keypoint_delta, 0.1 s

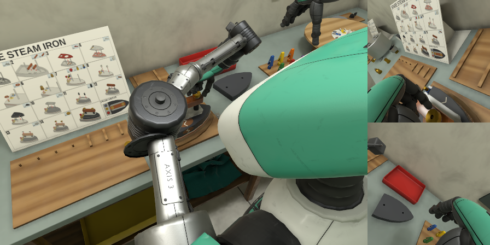R 319 352 651, 0 100 0, -45 0 89, 96, tips 15 -12 123, 21 106 124, 4 106 125, -13 107 122, -28 104 102. L 29 502 570, -5 100 0, 100 5 -3, 19, tips 15 -23 125, 15 -69 125, 7 -44 67, -10 -41 58, -22 -41 53. Base. Camera 655, -1 75 67, 100 2 0

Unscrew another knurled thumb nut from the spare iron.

R500500500 L500500500505500500496500500t500500500i500499500m499500506r500500504l500501503 B500500500
